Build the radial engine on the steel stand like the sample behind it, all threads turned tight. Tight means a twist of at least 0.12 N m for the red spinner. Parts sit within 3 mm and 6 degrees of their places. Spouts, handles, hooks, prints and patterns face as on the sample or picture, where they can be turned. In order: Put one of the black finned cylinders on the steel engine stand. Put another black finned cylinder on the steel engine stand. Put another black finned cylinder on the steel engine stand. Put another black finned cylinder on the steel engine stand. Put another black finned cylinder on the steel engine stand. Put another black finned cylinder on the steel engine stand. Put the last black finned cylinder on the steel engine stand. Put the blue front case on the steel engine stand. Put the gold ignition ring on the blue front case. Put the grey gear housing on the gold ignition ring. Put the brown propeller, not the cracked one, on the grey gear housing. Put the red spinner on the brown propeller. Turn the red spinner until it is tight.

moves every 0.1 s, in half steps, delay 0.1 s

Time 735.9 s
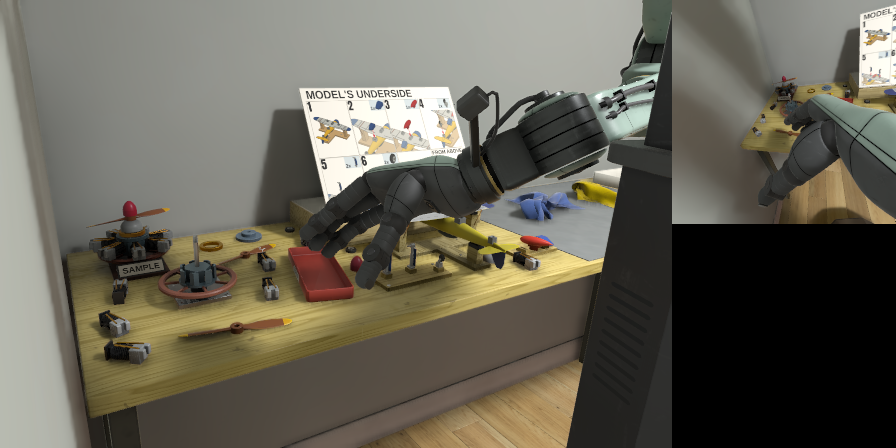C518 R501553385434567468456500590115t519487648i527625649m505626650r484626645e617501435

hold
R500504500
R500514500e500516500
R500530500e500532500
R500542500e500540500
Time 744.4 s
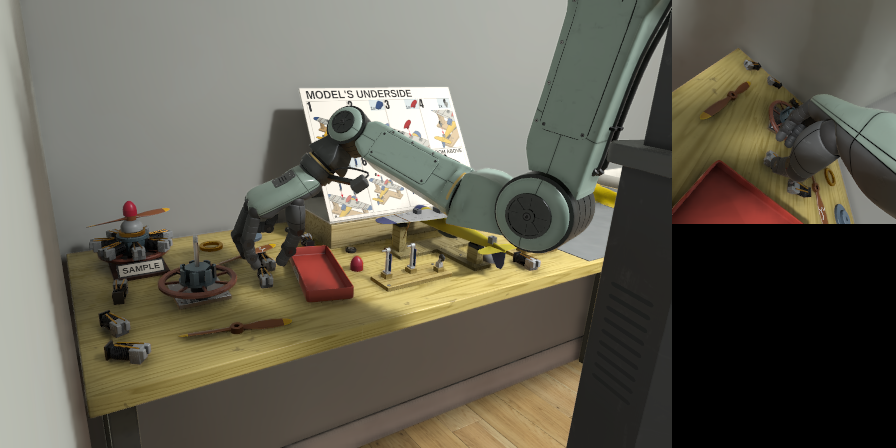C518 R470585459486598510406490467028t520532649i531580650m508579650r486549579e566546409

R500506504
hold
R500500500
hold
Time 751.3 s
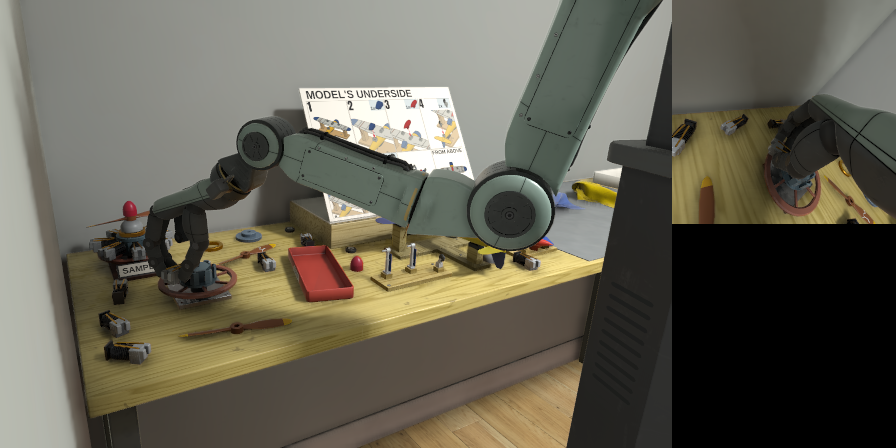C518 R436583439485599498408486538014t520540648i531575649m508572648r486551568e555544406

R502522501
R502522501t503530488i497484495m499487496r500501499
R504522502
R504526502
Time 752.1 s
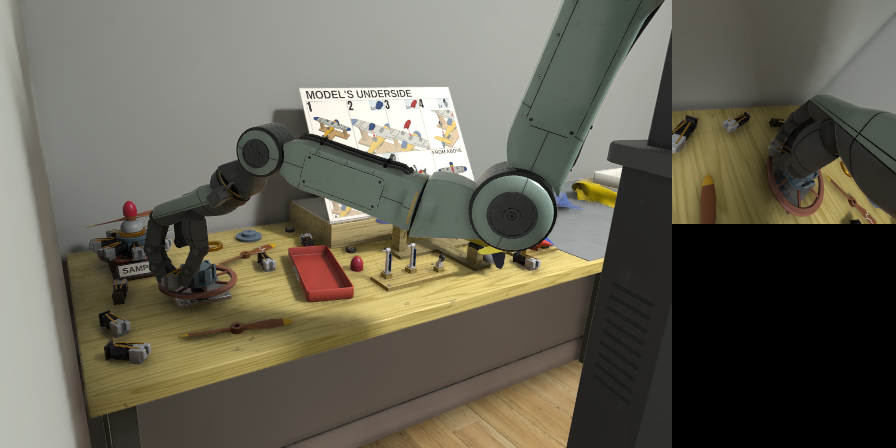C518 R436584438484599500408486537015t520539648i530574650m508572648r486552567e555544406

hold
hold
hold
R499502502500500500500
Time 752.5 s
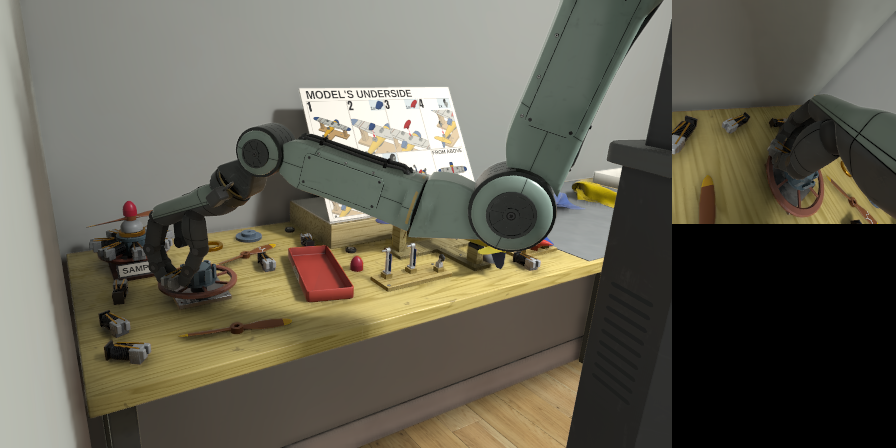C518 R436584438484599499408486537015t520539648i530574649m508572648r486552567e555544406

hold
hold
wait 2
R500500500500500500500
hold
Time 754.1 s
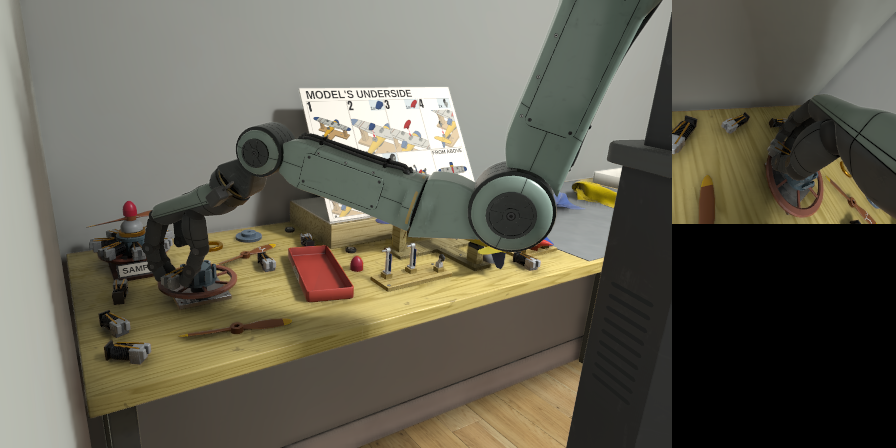C518 R436584439484599500408486537020t520536648i530576650m508574649r486552567e555544406

hold
Rm500502500r500498504
R500498500r500498506
R498494499i501500500m500502501r500499506
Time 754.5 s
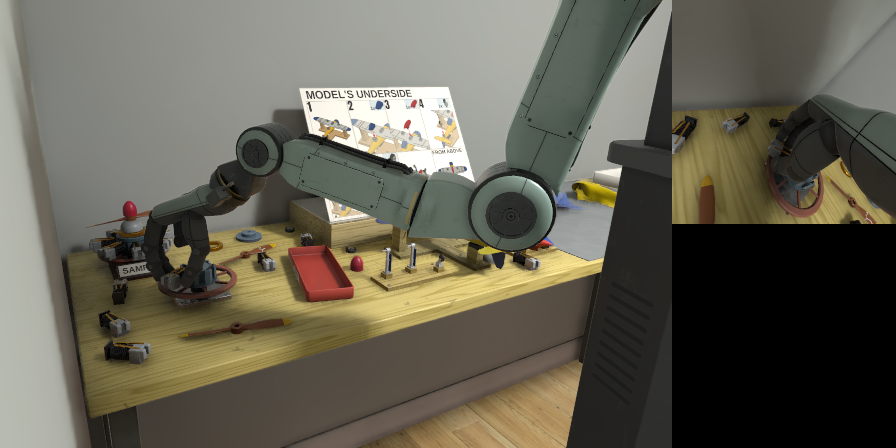C518 R436584439484599500408486537025t520534648i530579650m508577649r486551568e555544406

R499486502499500502500r500499507
R500474509498502508500r500499506
R500468518499502515500r500499505
R500472531500504522500
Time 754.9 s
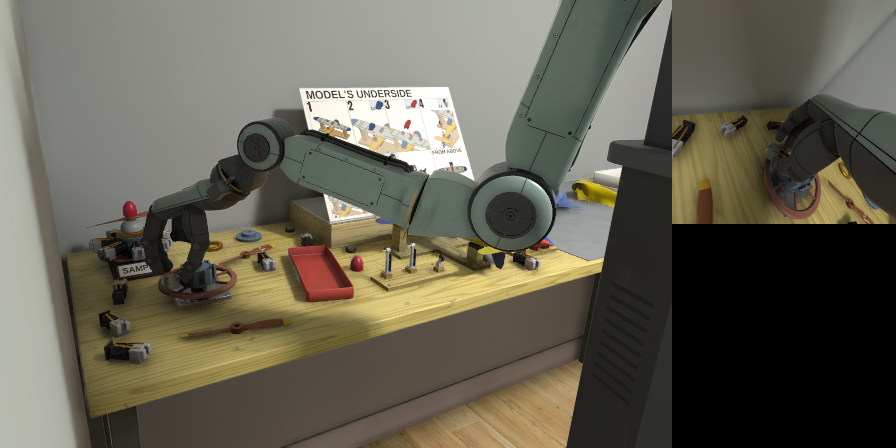C518 R435581439482598499409483538026t520533648i531579650m508579650r486549577e556544406

R501480538501504525500t500500501
R501490534502504523500
R501500525499504520500
R501506516500502513500
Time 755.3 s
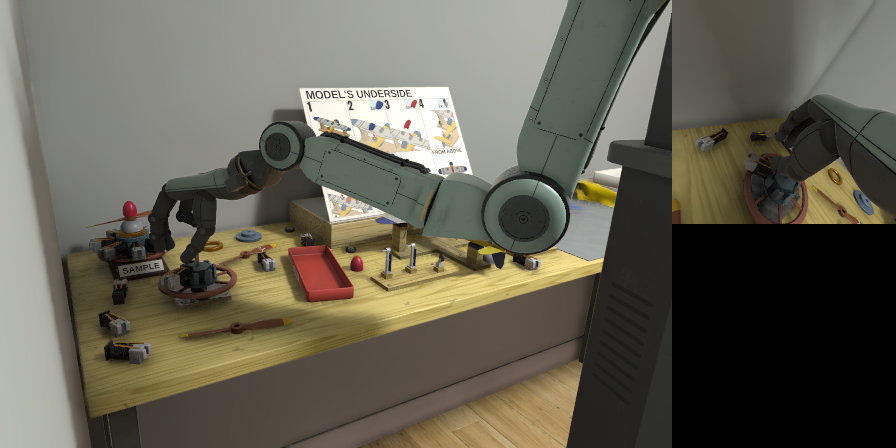C518 R435576447465594500414468540026t520533649i531579650m508579650r486549579e561545406

R498502508501500507500
R499502502501500503500
hold
hold
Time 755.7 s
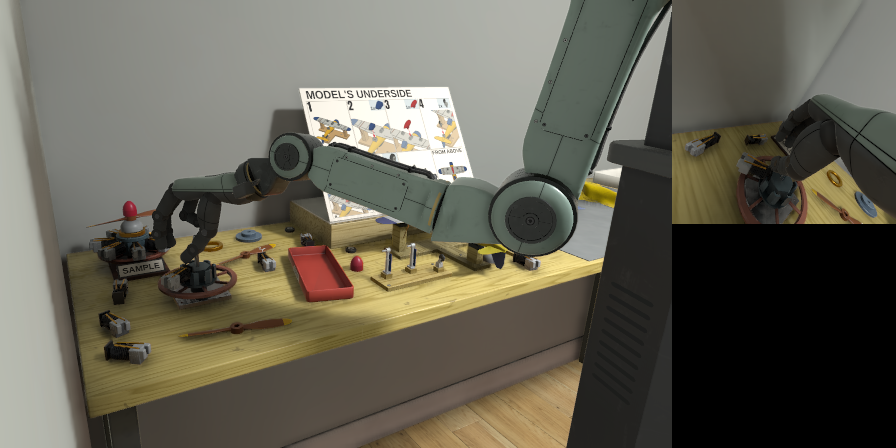C518 R434577449459591500417462541026t520533649i531579650m508579650r486549579e563545405

hold
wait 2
R502504501
R502506501
R502508501
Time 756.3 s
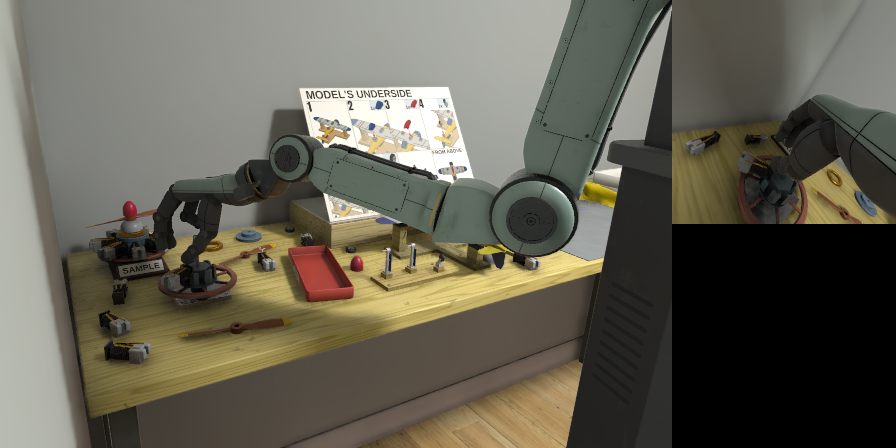C518 R434577449459591500417462541026t520533649i531579650m508579650r486549579e563545405

R502510501
R502514501t499499500
R500516500498500499500t499497500
R500516500
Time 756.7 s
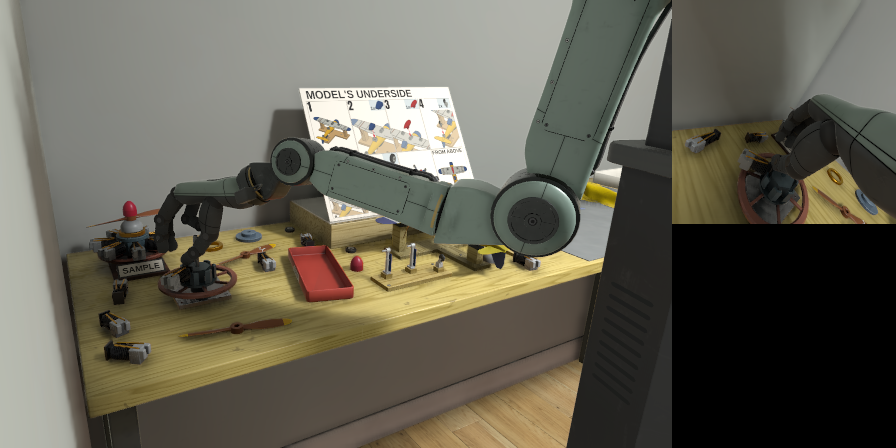C518 R435579449459591500417462541023t520537648i531579650m508579650r486549579e563545405

R502516501t499494501
R502518501t498492501
R500520500t498491502
Rt497489502
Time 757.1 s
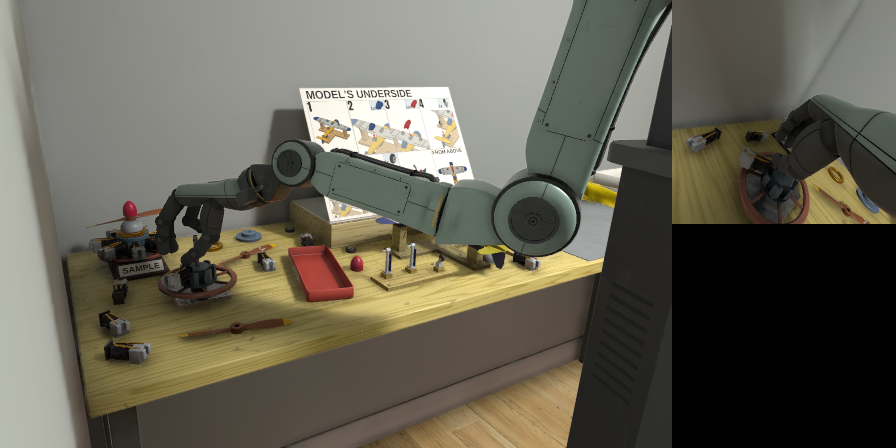C518 R435579449459591500417462541021t521539647i531579650m508579650r486549579e563545405

R500518500
Rt497487503
Rt497486503
Rt496485503
R500514500t496484503
R501508498t496484503
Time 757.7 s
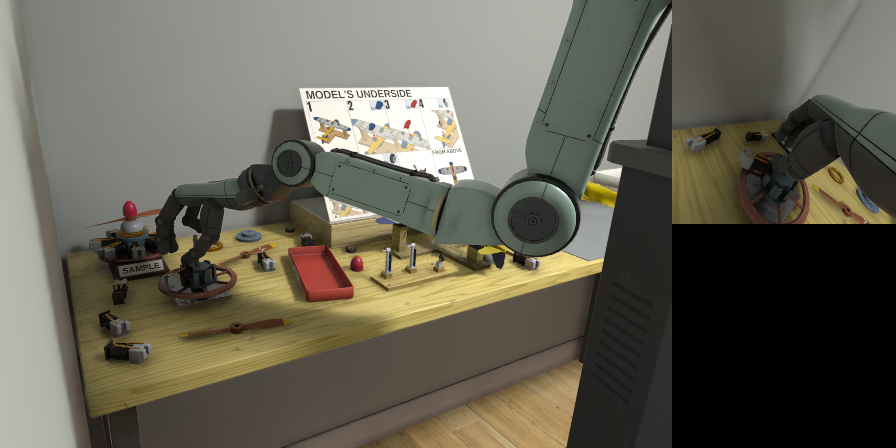C518 R435579449459591500417462541022t521538647i531579650m508579650r486549579e563545405

R501502498t496483503
R502498496502500501500t496483502
R504498497t497485502
hold
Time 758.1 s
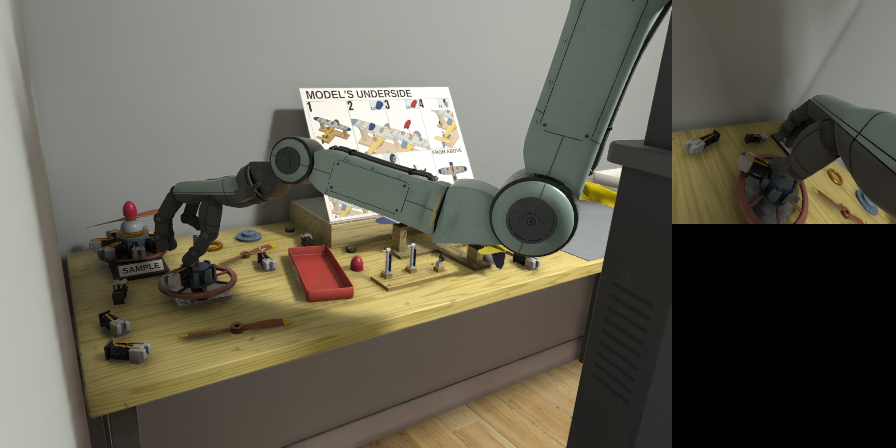C518 R434578449458591500417462541028t518531649i531579650m508579650r486549579e563545405

Rt499491501
Rt499494500
Rt500495500
Rt500497500
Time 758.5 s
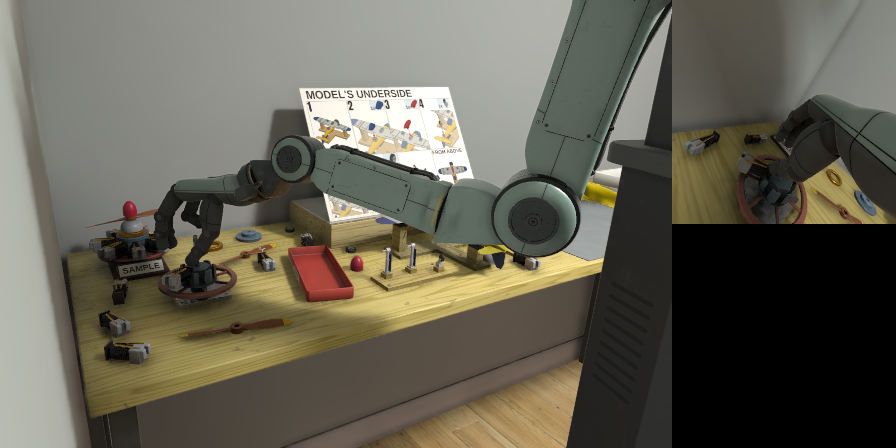C518 R435577449458591500417462541033t518527650i531579650m508579650r486549579e563545405

Rt500498500
Rt500499500
Rt501500500
R500508500t501500500
R500510500t501501500
R500514500t501501500
R498516499t501501500
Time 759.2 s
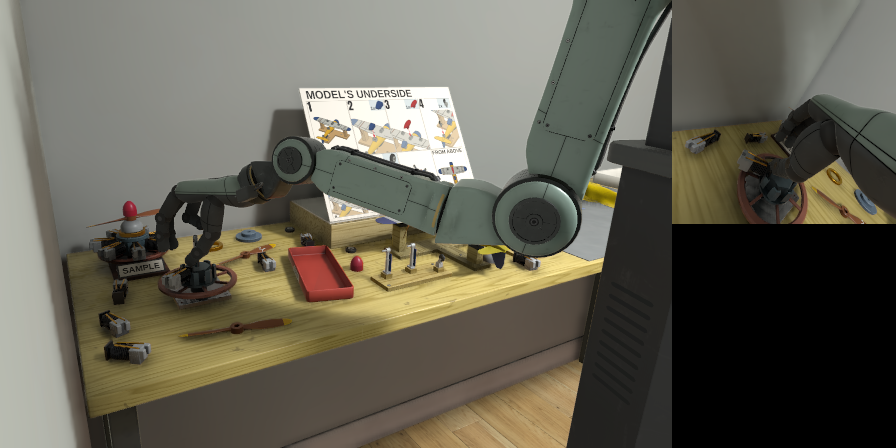C518 R435578449458591500417462541029t519530649i531579650m508579650r486549579e563545405

R498518499499500497500t501500500
R498520499
R499522502t499496501
R500524500
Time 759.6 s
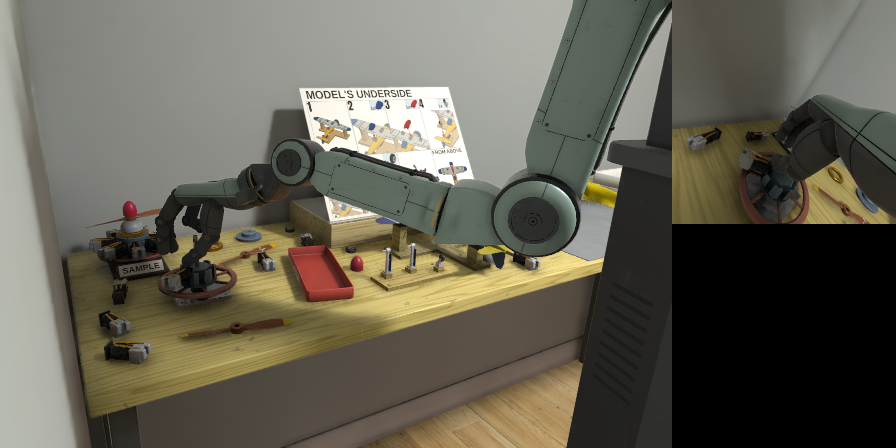C518 R435579449459591500417463541023t521536648i531579650m508579650r486549579e563545405

R500524500t498492502
R500526500498498499500t498490502
Rt497487503
Rt497485503
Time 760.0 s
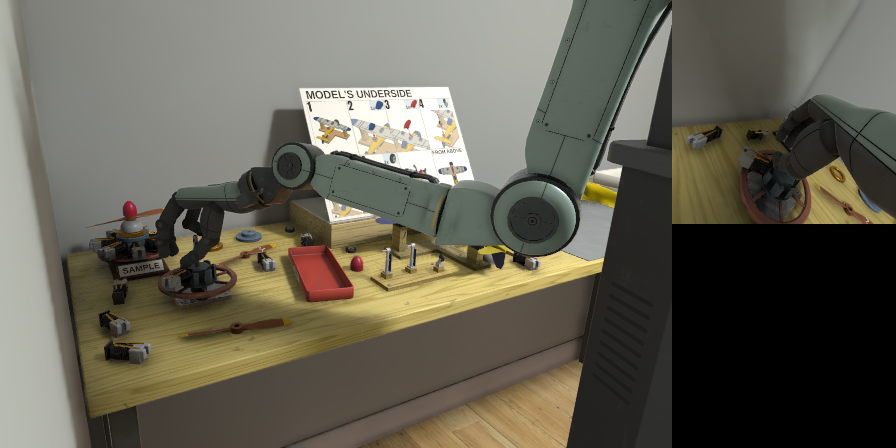C518 R435581449459591499417463541019t521541647i531579650m508579650r486549579e563545405

Rt496484503
Rt496482503
Rt496481503
R501514498t495480503
R502506496t495479504
R504498497t495478503
R504494497t496480503
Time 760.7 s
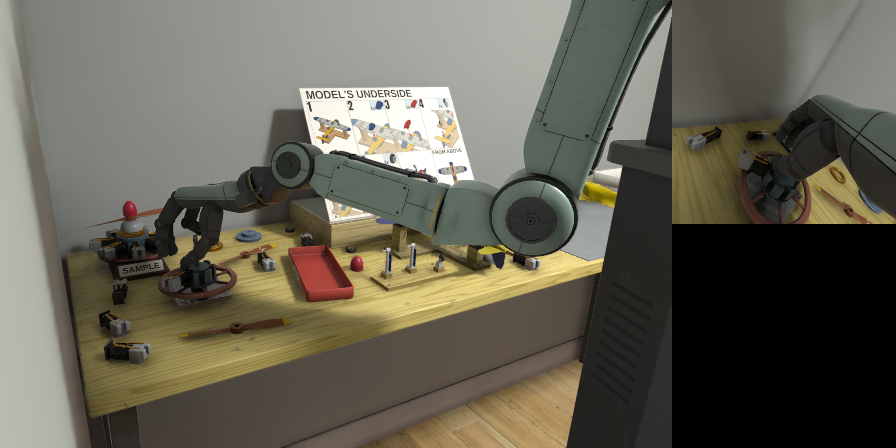C518 R434580449459591499417463541023t520536648i531579650m508579650r486549579e563545405

R503496499
hold
Rt500495500
R500502500t502507499
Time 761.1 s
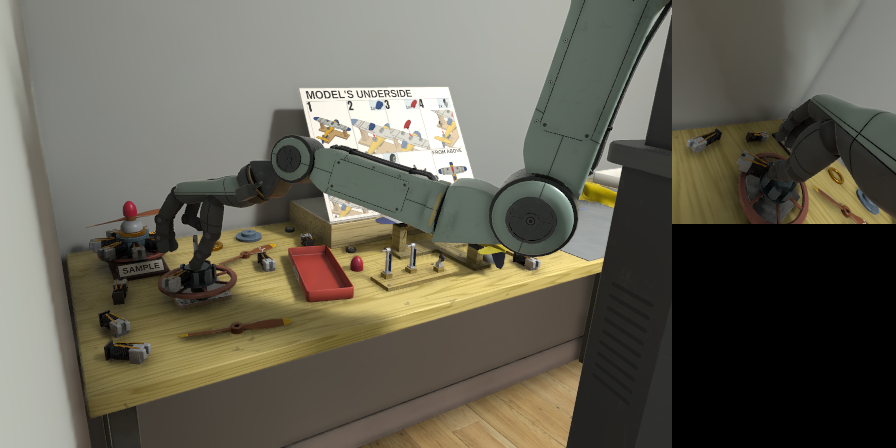C518 R435578449459591499416463541040t516520651i531579650m508579650r486549579e563545405

Rt502509498
Rt502510498
Rt502508498
Rt502509498
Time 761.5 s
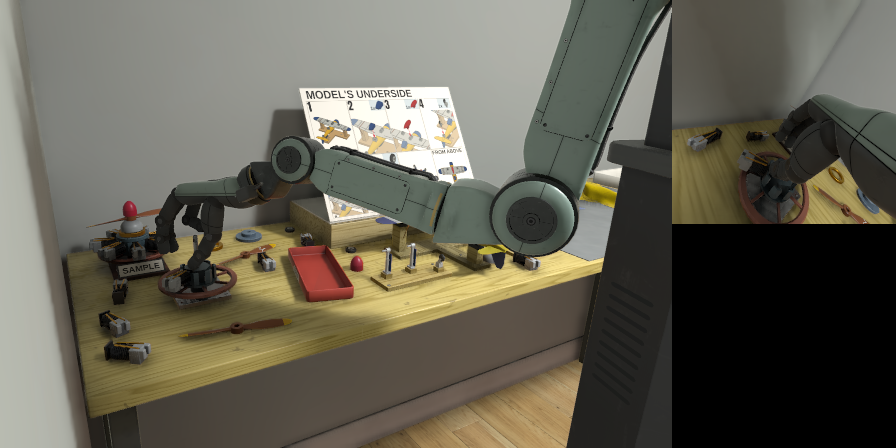C518 R435579449460592499416464541034t518526649i531579650m508579650r486549579e563545405

Rt502510498
R497494501t502511498
R496486503t503512498
R495482502t502510499
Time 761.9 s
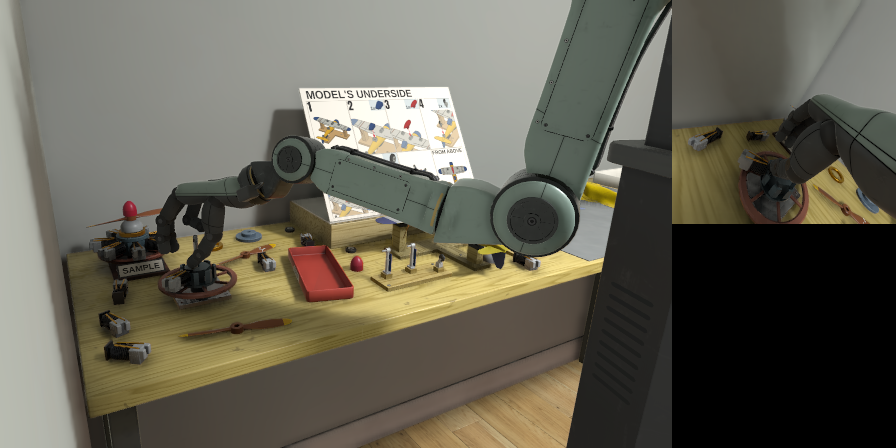C518 R435578449460592499416464541027t519533648i531579650m508579650r486549579e563545405

R497484501t500499501
R500488500t499496501
Rt499496501
hold
